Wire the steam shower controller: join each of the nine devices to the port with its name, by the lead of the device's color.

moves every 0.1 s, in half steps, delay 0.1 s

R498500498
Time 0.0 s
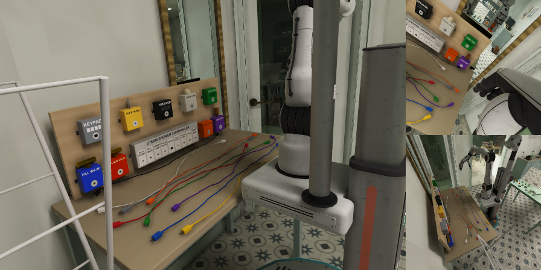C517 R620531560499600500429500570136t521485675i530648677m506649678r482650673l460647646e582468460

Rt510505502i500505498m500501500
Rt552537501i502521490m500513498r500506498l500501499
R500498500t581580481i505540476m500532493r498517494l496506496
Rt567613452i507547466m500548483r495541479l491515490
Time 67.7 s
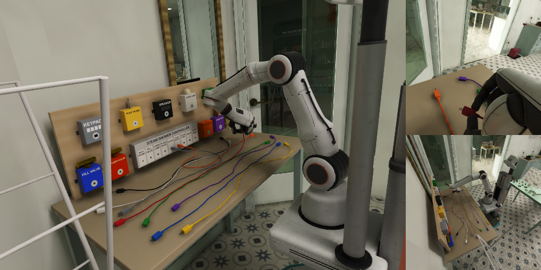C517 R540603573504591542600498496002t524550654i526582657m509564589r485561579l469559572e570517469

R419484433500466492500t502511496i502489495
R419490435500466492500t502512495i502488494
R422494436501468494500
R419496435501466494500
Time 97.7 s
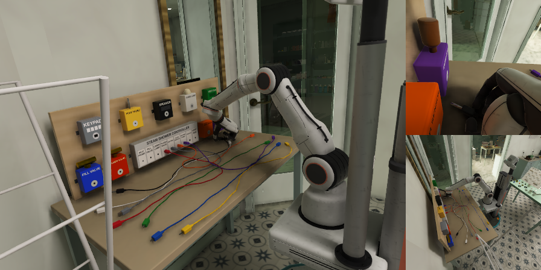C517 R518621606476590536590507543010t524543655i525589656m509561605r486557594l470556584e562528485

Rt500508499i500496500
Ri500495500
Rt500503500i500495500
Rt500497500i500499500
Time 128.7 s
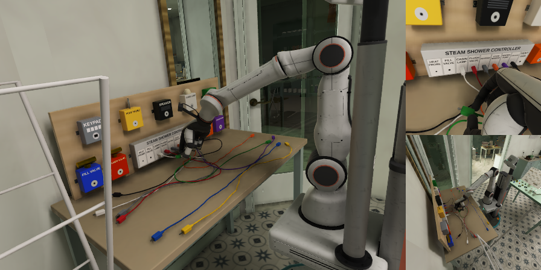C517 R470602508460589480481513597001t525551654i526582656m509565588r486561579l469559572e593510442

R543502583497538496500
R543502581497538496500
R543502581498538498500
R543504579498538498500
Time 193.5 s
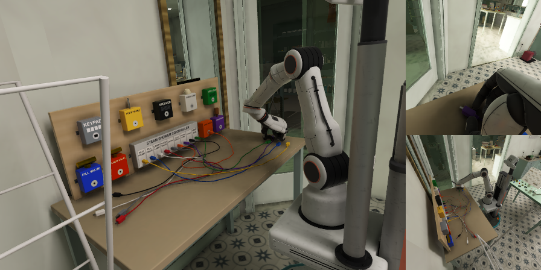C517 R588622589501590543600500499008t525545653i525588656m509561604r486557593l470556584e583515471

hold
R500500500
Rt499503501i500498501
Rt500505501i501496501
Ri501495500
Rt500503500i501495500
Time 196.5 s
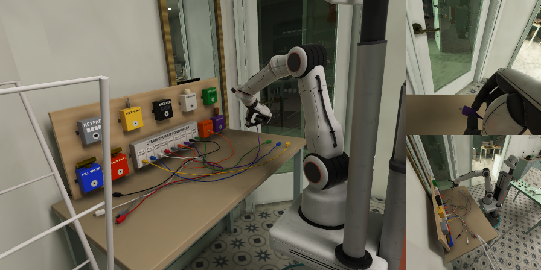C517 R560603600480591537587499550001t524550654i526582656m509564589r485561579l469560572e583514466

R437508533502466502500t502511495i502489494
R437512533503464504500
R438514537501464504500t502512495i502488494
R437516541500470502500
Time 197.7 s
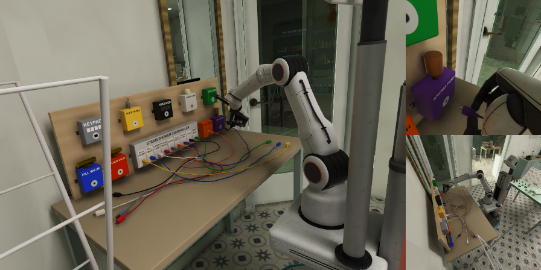C517 R531609618466591526560500580001t525550654i526582656m509564589r485561579l469560572e576521482

hold
Ri501494497
R500498498
R491498506502502502500
R482498514502504502500
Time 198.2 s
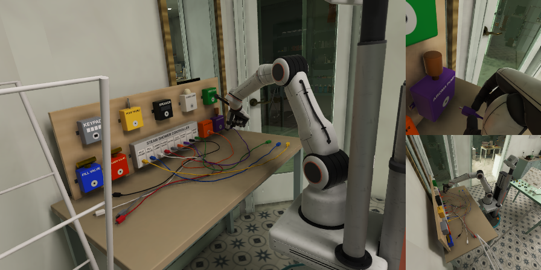C517 R531609618466590526560500580002t525550655i526582657m509564589r486561579l469560572e575522483

R477498517502504502500
R479498517503504504500
R484498513
R488498511
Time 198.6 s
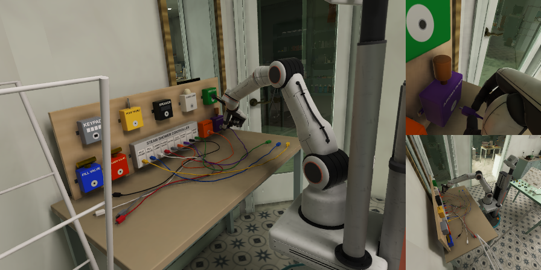C517 R526609622465589528562500578002t525550655i526582657m509564589r486561579l469560572e573524486

R489498508
R489496508
hold
Rt502507498i501493497
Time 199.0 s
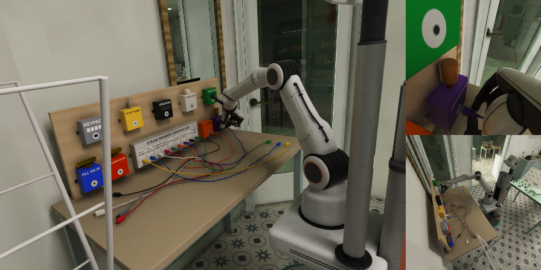C517 R524609624465589528563500578001t523550654i526582656m509564589r486561579l469560572e572525488

Rt503508497i501492496
Rt503509496i502491495
Rt504513495i503488494m500500501
R492500502t505519492i504482490
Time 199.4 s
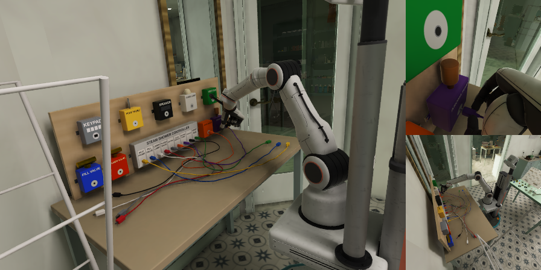C517 R524609624465589528563500578001t524550654i526582656m509564589r486561579l469560572e572525488

R484498503t504519491i503481489
R478498504t504519491i502480488
R476496505
R478498502t504518491i501480489
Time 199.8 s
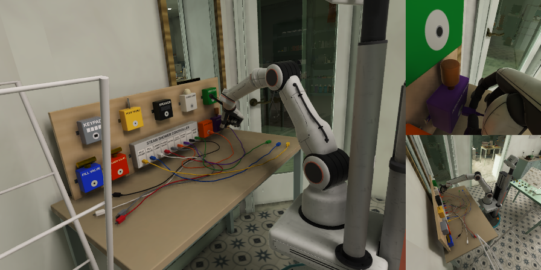C517 R523609625464589529563500578001t522551654i525582656m509564589r486561579l469560572e571526489

hold
hold
R488500502
Rt503515493i503484492
R494498501t501505498i501494498
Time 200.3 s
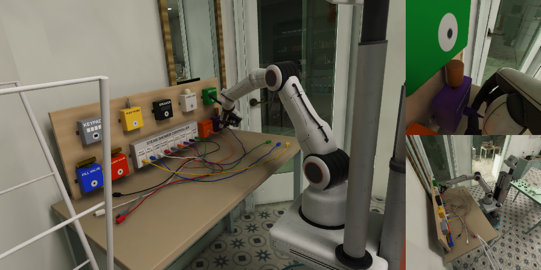C517 R522609625465589529563500578001t523551654i526582656m509564589r486561579l469560572e570526489

R498498500t500499500i499500500
R500498500t500499500i499501500
Rt500498500i500502500
Rt500498500i500502500
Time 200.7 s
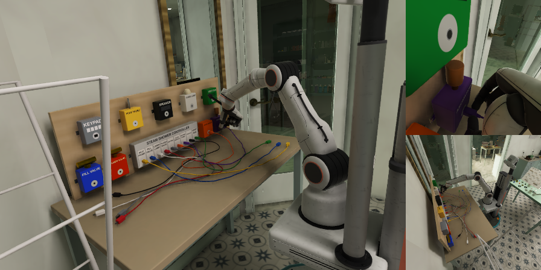C517 R522609625464589529563500578004t523549654i525584657m509564589r486561579l469560572e571526489

Rt501495500i500505499m500499502r500499502l500499502
Ri499505500m500499508r500500505
Ri499503500m500499508r500497508l501497507
Rm500500509r500499504l502496506
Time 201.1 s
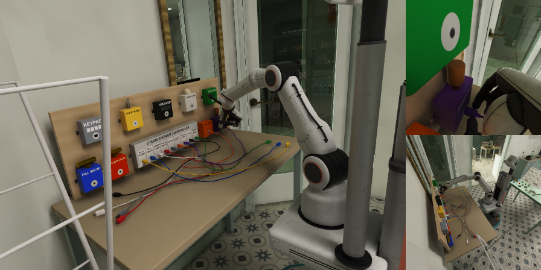C517 R522609625465589528562500578010t524544654i525589656m509562596r486560585l469558576e571526489

Rt501500501m500500508r500496506l501498507
R507490493t501496501i500504500m500499505r500498507l501500505
R515474485m500500503r500498504
R529458474500504500500t500497500m500500502r500500503l501500502
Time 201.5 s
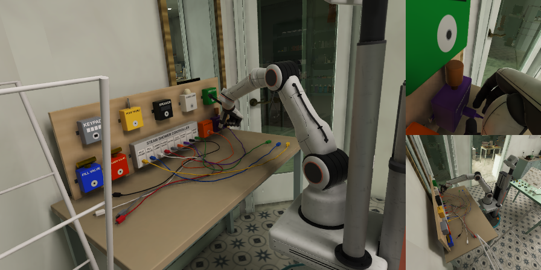C517 R523607624465589529562500578015t525541655i525593657m509562604r486557592l470556583e572525487

R545450460500510500500
R548454456500520500500r500501501
R542464457498530498500
R535476462498534498500
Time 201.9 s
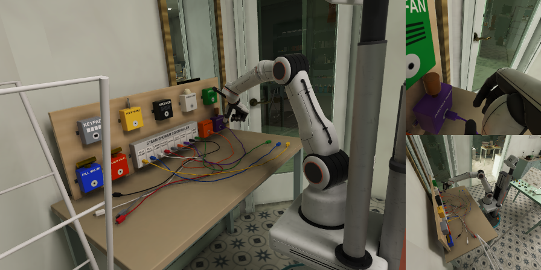C517 R533598616469589533573500569016t524540655i525594657m509562605r486557594l470555584e576519478

R532480467498536498500
R532482469498538498500
R530486467498538498500
R530490467498538498500
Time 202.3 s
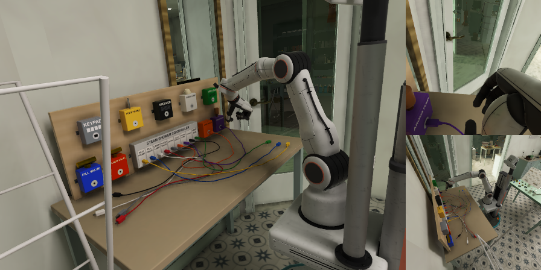C517 R540594609479589540589500546016t524540655i525594657m509562605r486557594l470555584e575518475

R530490467498536498500
R530492467498536498500
R532494467498538498500
R532496467498538498500
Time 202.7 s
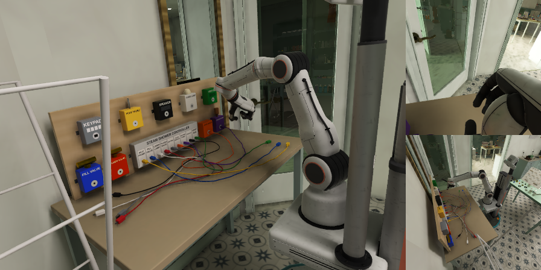C517 R547592602490589544598501521016t524540655i525594657m509562605r486557594l470555584e574518475

R530498467498538498500
R530500467500538498500
R530502467500538500500
R530502467498536500500
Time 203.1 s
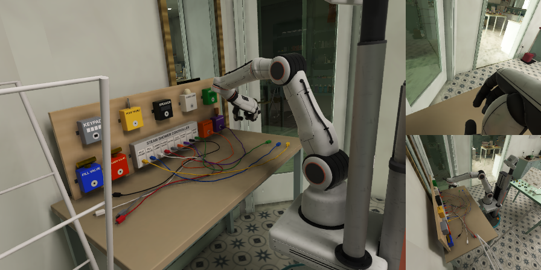C517 R554592595502589545600501493016t524540655i525594657m509562605r486557594l470555584e572520477

R532504467498536498500
R532508467498538498500
R530510467498538500500
R530514467498538500500
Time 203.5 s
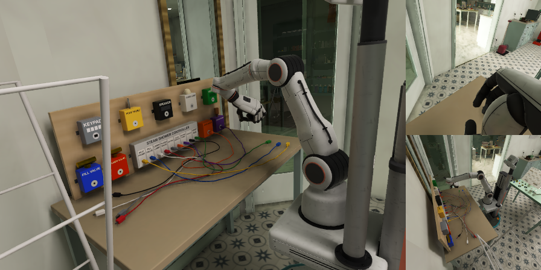C517 R561593588514590542594501467016t524540655i525594657m509562605r486557594l470555584e571521480

R530516467498538500500
R529520470498538498500
R527522472498538498500
R525526472498538500500
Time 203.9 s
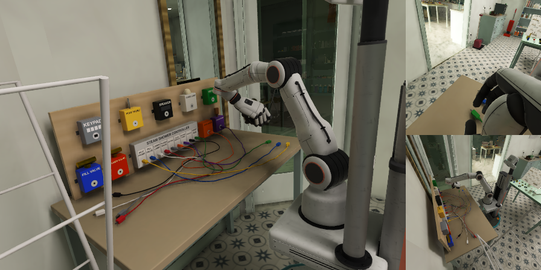C517 R568598581525590536582501443016t524540655i525594657m509562605r486557594l470555584e570524484

R523530475498538500500
R522540477498536500500
R518552480498534500500
R515556485500528500500
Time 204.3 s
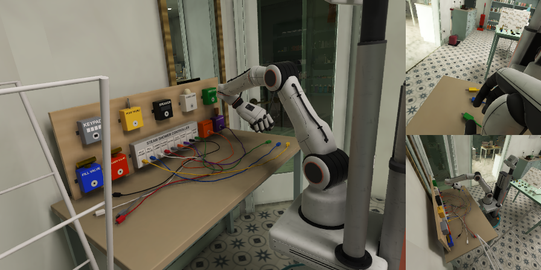C517 R572606576533590528563501423016t524540655i525594657m509562605r486557594l470555584e570527490

R508554490500516500500
R503538493
R502516498
R502500498500500502500
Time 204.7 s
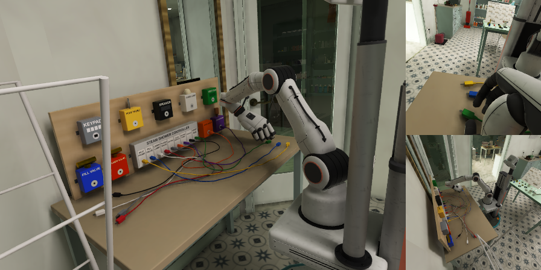C517 R573615575535590525557500418016t524540655i525594657m509562605r486557594l470555584e569530493

hold
hold
R503506493t500501500i500499500
R506516491t500505498i500495498m500500499r500500499l500500499
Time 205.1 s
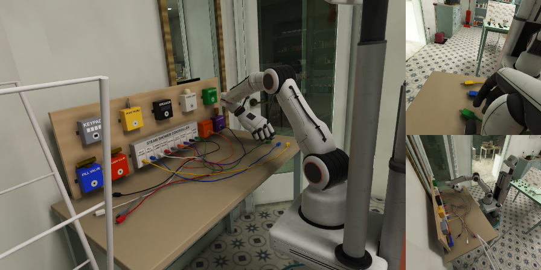C517 R574615574535590525557501418016t524540655i525593657m509562605r486557594l470555584e570530493

R508522490500498500500t500502500i500498500m499500500r500500501l500500501
R506522491t500502499i500497499r499500500l501500500
R505520493498498502500t501509497i502491497m500500497r500501497l501501497
R501516496t500499500i500500501m500500501r500501500l501500500
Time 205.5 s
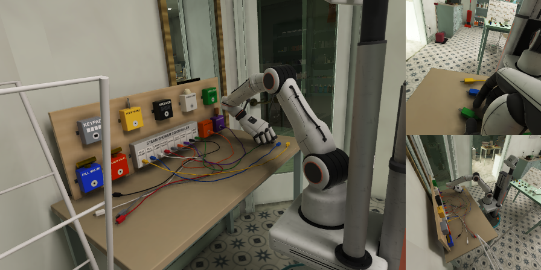C517 R575621573534591525558501419008t525546653i525588655m508561604r486557593l470556584e570529493

R502508498500500500500t500504499i500495499m500500499r500500499l500500499
Rt499497503i499503502m500500502r500500502l500499502
Rt500498502
Rm500501502r500500501
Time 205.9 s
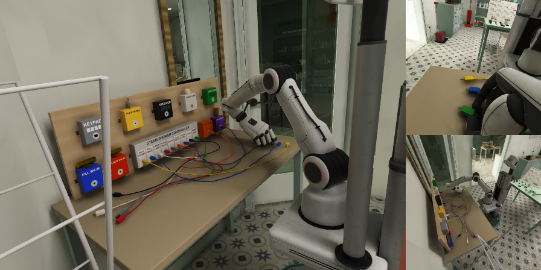C517 R575622573534591525558501419007t525546654i525588656m509561605r486557593l470555585e570529493

Rt500502501i500498501
Rt499505500i500496500
Ri500495500
Rt500504500i501495500
Ri501495500
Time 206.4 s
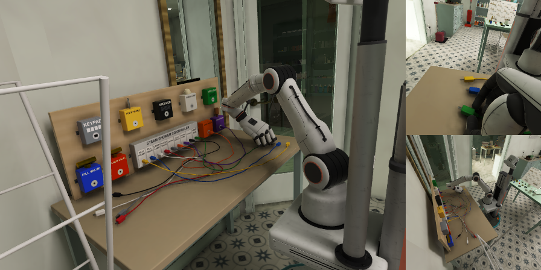C517 R575622573534591525558501419002t524550654i525585657m509562605r486557594l470555585e570529493

Rt500502498i500496498m500500499r500500499l500500499
Rt501507496i501492495m500499495r500500496l501500496
Rt501511494i502489493r500500496
Rt501507497i501493497m500500495r500500496l501501496
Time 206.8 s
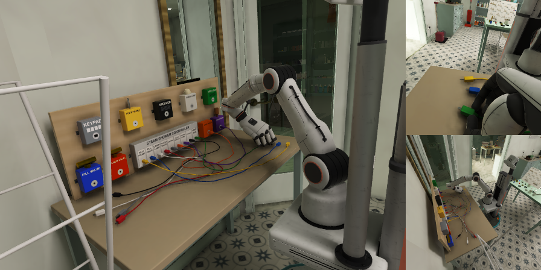C517 R575622573534591525558501419000t525550653i526582656m509561602r486557591l470555582e570530493

Rt500503499i500497499m500500495r500500496l501501496
Rm500500496r500500496
Rm500500496r500501496l500501497
Rt501505499i501495498m500500496r500501496l500501497
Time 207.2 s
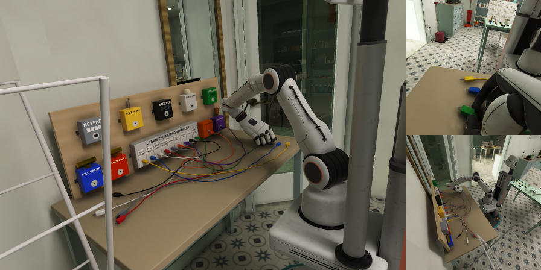C517 R575622573534591525558501419000t525550654i526583656m509561596r486557586l470556578e570529493

Rm500500496r500501496l500501497
R502496500m500501496r499501497l500501497
R500480500
R498460500500498500500t500505498i501494498m500502498r499502498l500501498
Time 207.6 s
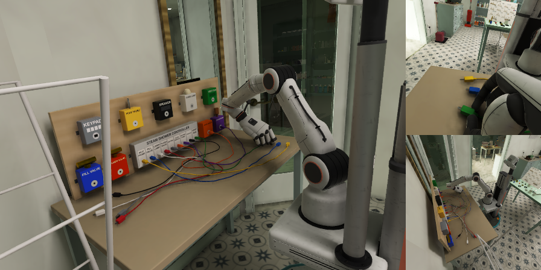C517 R575621573534591525558500419001t525551654i526583656m509562591r486558581l469558574e570529493

R494440501500488500500
R489428504500476500500
R485432507500468500500t501506497i501493496r500502499l500501500
R483444507500464500500t501508497i501492496m500500499
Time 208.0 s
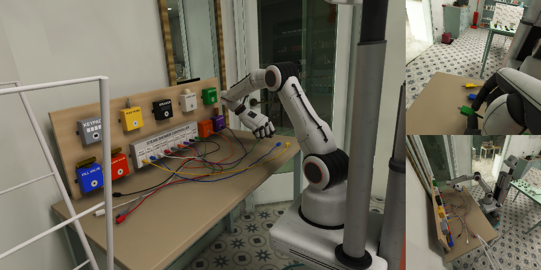C517 R573608574530591529568501427001t524551654i526583657m509564590r486560580l469559572e571524486

R484450509502462498500t501509496i502491495
R480450510502464498500t501510496i502490495
R478452511500464500500t501512495i502488494
R478454513500462500500t502512495
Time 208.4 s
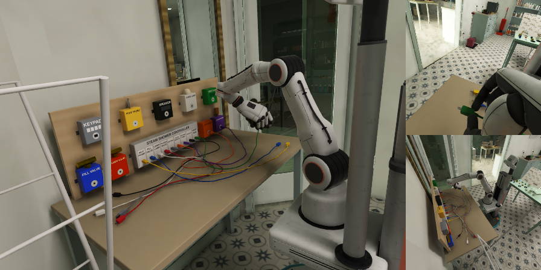C517 R568597577522591536585500448001t524551654i526582656m509564589r486561579l468560572e573520478

R476454513502462500500
R474456513502464500500t502510496i502490495
R475456515500464500500t501511495i502489494
R473456518500462500500t501510496i502490495
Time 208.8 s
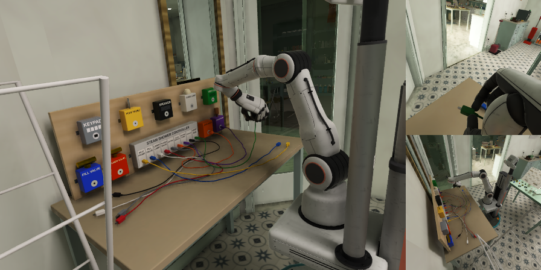C517 R562588581511591541597500474001t525551654i526582656m509564589r486561579l468560572e575516471

R473458518502462502500t501509496i502491496
R473460518502462502500t502510496i502490495
R471460518502462502500t502511495i502489494
R469462520500462502500t502512495i502488494
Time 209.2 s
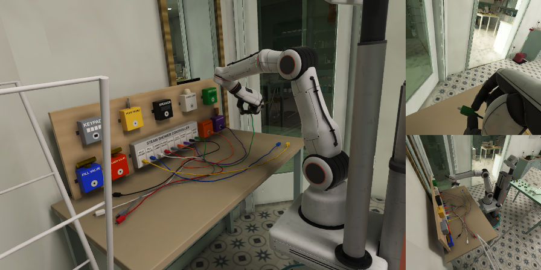C517 R555579585499591542600500502001t525551654i526582656m509564589r486561579l468560572e578514465

R467462521500462500500i502487494
R468464523502462502500
R466466523502462502500
R466468525502462502500
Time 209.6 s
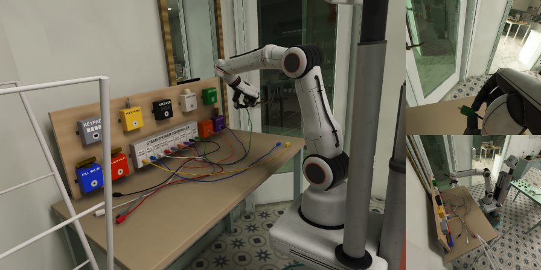C517 R548572590487591540595500530001t525551654i526582656m509564589r486561579l468560572e581513462

R464470526502462502500
R465472528502462502500
R463476530502462502500
R459480531500464502500
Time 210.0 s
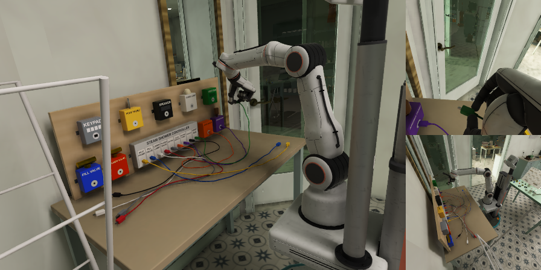C517 R539566596477591535583500556001t525551654i526582656m509564589r486561579l468560572e581513462

R451486539501466504500
R444492546503468504500
R448502543502478502500
R460506535
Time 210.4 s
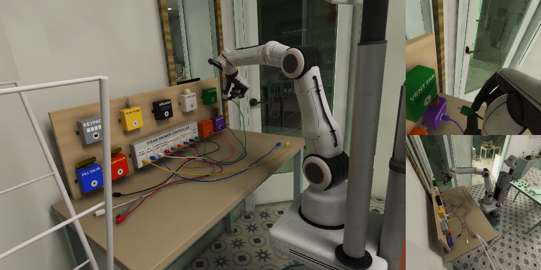C517 R528564604469591528567500575001t525551654i526582656m509564589r486561579l468560572e578515469

R477504519
hold
Rt501511495i502489494
Rt501507497i501493497m500501500
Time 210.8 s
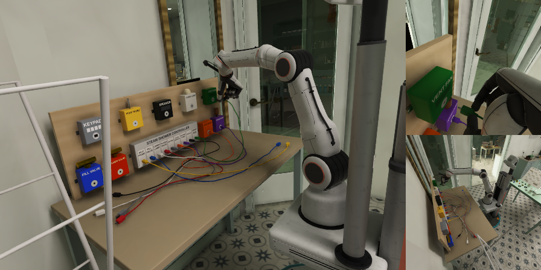C517 R523564608468591528565500576001t525551654i526582656m509564589r486561579l468560572e576517472

R500500500500500502500t501505498i501495498
hold
R496498503i501494497
R487498509502500502500
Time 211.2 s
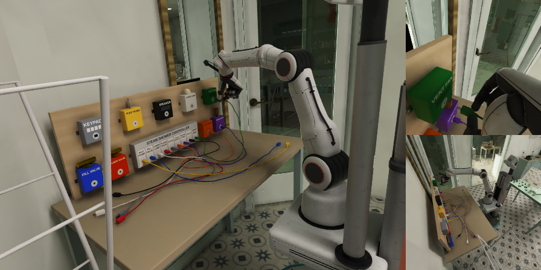C517 R523565608467590528565500576002t525551654i526582657m509565589r486561579l468560572e576517472

R479498517503500504500
R479500517503500504500
R482500514
R486498511
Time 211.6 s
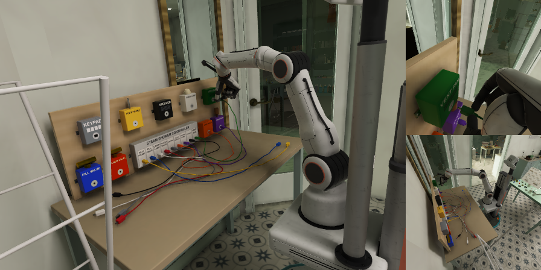C517 R519565612466589529565500576002t525550654i525582657m509565589r486561579l468560572e574519476

R490498510502500502500
R491496508
R493498506
R495498503t501506498
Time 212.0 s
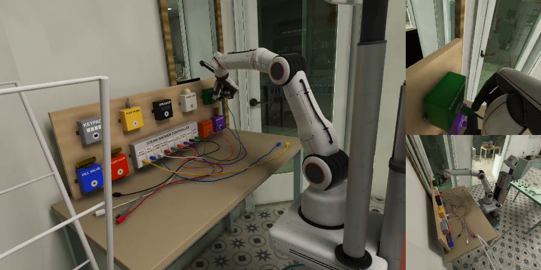C517 R516564614465589530565500576002t524550654i526582657m509565589r486561579l468560572e572520478

Rt502508497i502492496
R498498498t502509497i502491496
Rt503510496i502490495
Rt503511495i502488494
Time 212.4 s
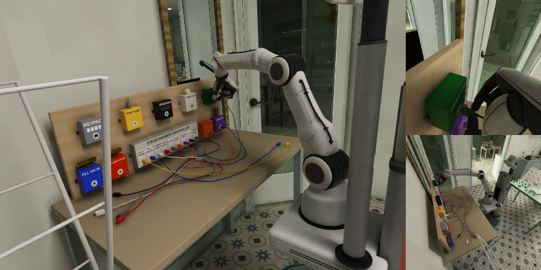C517 R516565614465589530565500576001t524551654i526582657m509565589r486561579l468560572e572520478

R496498501t503515493i503485492m500499501
R492498502t504519491i504481489
R487500505
R481500506t503518491i499480488
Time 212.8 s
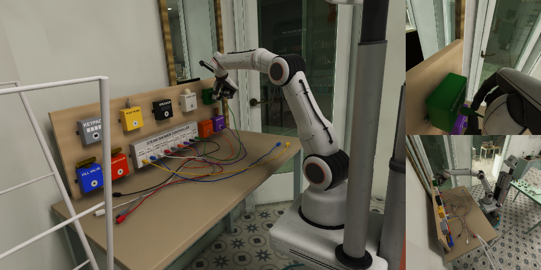C517 R516564615465589530566500575000t525552653i534582657m509564590r486561579l468560572e572520479

R476500505t504518491i494480488m500500499
Ri493482490
Rt506518492i498480489
hold
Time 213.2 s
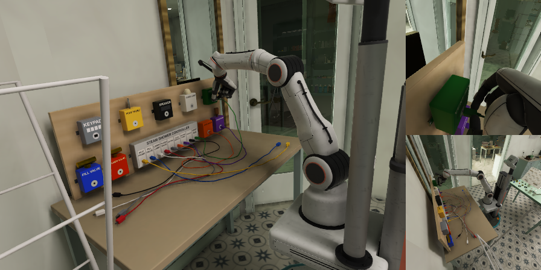C517 R514564615465588531566500575000t521552654i525583657m509564589r486561579l468560572e571521480

hold
hold
hold
hold
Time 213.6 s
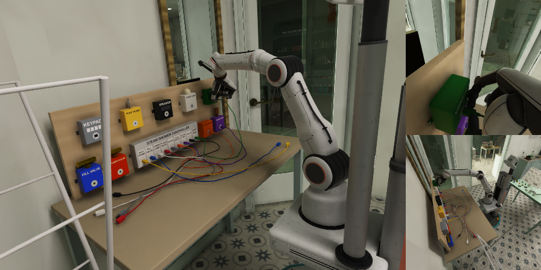C517 R515564616465589531567500574000t523552653i538582657m509564589r486561579l468560572e570521480

hold
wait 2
R491498498t503513495i492483490
R496496499t501503499i498497499
R500498498t500499500i501500500
